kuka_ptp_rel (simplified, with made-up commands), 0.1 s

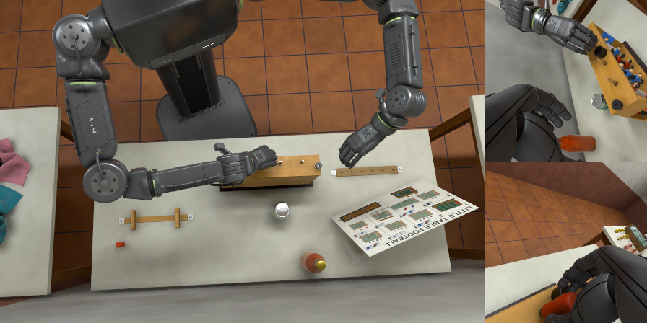R joints 70 20 -97 97 84 -44 -27, 399 84 890, 3 1 -100, -17 98 0, 31, tips 12 17 104, 18 60 106, 3 60 105, -11 60 102, -23 62 91. L joints 61 73 -67 97 114 -58 -86, 503 318 995, 34 0 -94, 1 100 0, 50, tips 13 -8 105, 18 -70 105, 3 -71 105, -11 -71 102, -23 -73 92. Torso joints 778. Base. Camera 597 -49 1946, -20 8 -98, 39 92 0

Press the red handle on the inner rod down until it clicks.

R: PTP_REL {A1 0.55, A2 0.32, A3 0.32, A4 0.63, A5 0.31, A6 -0.47, A7 0.29}
R: GRIP(29.7)
L: PTP_REL {A1 -0.02, A2 0.07, A3 0.00, A4 0.04, A5 0.05, A6 0.03, A7 -0.04}
